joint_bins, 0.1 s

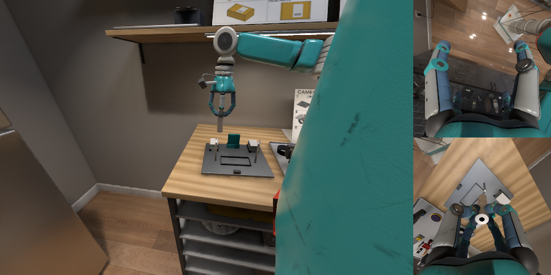R joints 10 73 -3 106 77 -99 82, 363 -503 229, 1 3 -100, 47 -88 -2, 14, tips 0 -14 122, 14 0 122, 0 13 122, -14 0 122. L joints 157 90 -122 91 -53 115 -63, 324 425 627, 0 0 -100, 0 -100 0, 126, tips 0 73 123, 73 0 123, 0 -73 123, -73 0 123. Torso joints 665. Base. Head -55 28. Camera 128 -75 388, 51 -72 -47, -82 -57 0

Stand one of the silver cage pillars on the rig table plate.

132 125 122 125 124 128 127 0 128 128 128 128 128 128 128 128 128 128 128 128 128 128 128 128 128 128 128 255 128 128 128 128 128 128 128 128 128 128 128 128 128 128 128 128 128 128
